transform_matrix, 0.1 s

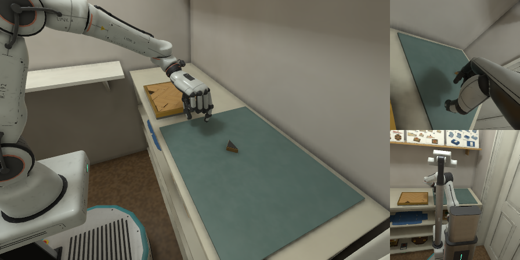R 655 85 910, 0 -23 -97, 58 -79 18, 40, tips 21 22 177, 22 105 178, 9 62 105, -14 57 94, -30 55 85. Base. Camera 398 -493 1326, 31 73 -61, 92 -39 0
matrix: 0.813 0.582 -0.004 0.655 0.566 -0.792 -0.229 0.085 -0.137 0.183 -0.973 0.910; gripper: 0.040; thumb: 0.021 0.022 0.177; index: 0.022 0.105 0.178; middle: 0.009 0.062 0.105; ring: -0.014 0.057 0.094; little: -0.030 0.055 0.085
base: 0.000 0.000 0.000

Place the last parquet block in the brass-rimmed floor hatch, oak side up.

matrix: 0.763 0.646 -0.001 0.660 0.617 -0.730 -0.294 0.071 -0.191 0.223 -0.956 0.910; gripper: 0.028; thumb: 0.021 0.032 0.177; index: 0.021 0.099 0.178; middle: 0.008 0.062 0.105; little: -0.030 0.055 0.084
